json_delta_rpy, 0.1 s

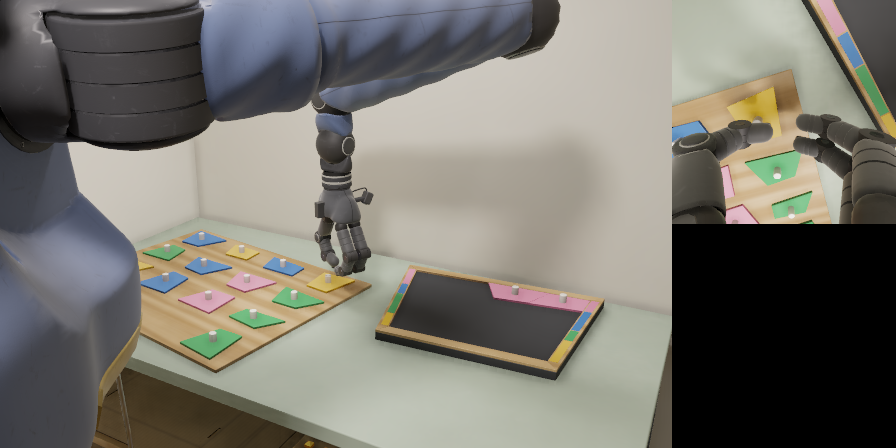R 746 -370 56, -2 -3 -100, -81 -58 3, 25, tips 0 -25 159, 15 23 160, -15 22 160. Base. Camera -516 -470 600, 94 8 -33, 8 -100 0

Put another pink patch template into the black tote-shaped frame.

{"arm": {"position": {"x": 1.7, "y": 27.7, "z": 0.1}, "rotation": {"roll": -0.2, "pitch": 0.0, "yaw": -1.3}}}
